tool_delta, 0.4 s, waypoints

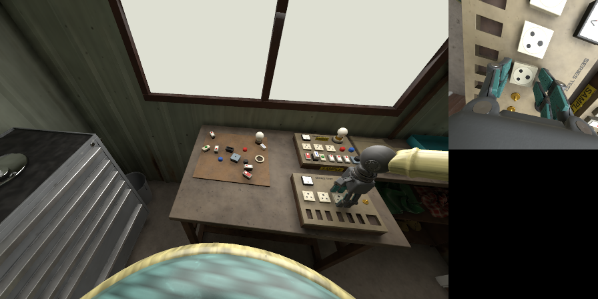R 477 618 346, 0 100 1, 10 -1 100, 55. Base. Camera 690, 0 71 71, 100 0 0

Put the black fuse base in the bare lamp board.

R506504484500500500500 B500500500
